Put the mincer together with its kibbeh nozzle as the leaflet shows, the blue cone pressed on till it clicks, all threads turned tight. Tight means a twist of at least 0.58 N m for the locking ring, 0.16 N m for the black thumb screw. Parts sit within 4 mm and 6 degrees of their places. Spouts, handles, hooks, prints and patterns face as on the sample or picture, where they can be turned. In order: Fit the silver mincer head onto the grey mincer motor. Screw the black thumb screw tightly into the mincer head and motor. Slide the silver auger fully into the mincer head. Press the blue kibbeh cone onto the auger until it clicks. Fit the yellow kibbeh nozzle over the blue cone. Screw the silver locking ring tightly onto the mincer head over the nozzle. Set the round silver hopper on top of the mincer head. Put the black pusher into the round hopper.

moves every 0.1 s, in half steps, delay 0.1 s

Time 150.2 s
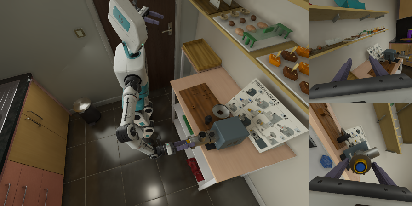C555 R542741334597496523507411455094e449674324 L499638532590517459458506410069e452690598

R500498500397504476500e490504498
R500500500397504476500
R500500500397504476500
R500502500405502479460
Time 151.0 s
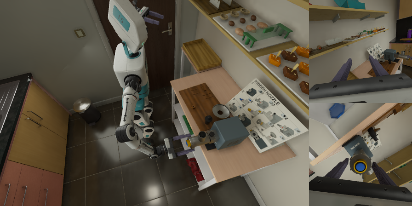C555 R542741334597496523481432571090e448674324 L499638532590517459458506410069e453690597

R500500500529498506460
R500500500560498514490
R500500500574498518490
R500500500573498516490
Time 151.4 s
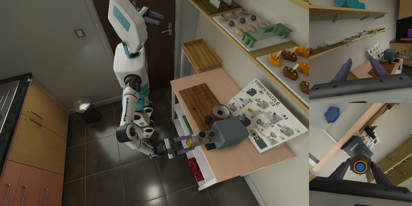C555 R542741334597496523484418555080e448674324 L499638532590517459458506410069e453690597

R500500500546498510500
hold
hold
hold
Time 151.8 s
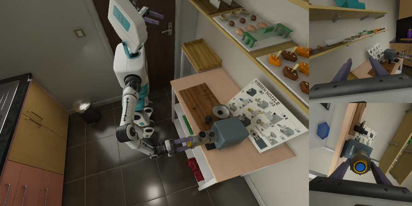C555 R542741334597496523491403523080e448674324 L499638532590517459458506410069e453690597

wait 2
R500500500531498508500
R500500500556498512500
R500500500540498510500
hold
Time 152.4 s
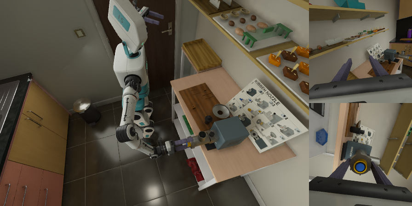C555 R542741334597497523497400499080e448674324 L499638532590517459458506410069e453690597

R500500500503500500500
hold
R500500500503500500500
R500500500515500502500
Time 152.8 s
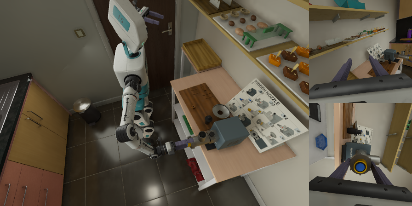C555 R542741334597497523497400496080e448674324 L499638532590517459458506410069e453690597

R500500500527500506500
R500500500520500504500
hold
hold
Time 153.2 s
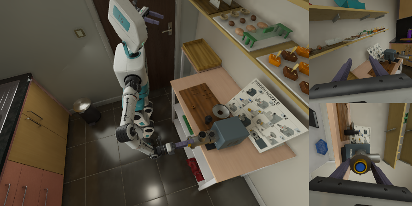C555 R542741334597497523501401483080e448674324 L499638532590517459458506410069e453690597

R500500500517500504500
R500500500529500506500
R500500500522500504500
hold
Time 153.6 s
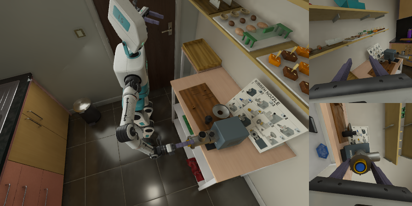C555 R542741334597497523503404472080e448674324 L499638532590517459458506410069e453690597

hold
R500500500513500502500
R500500500520500504500
R500500500517500504500
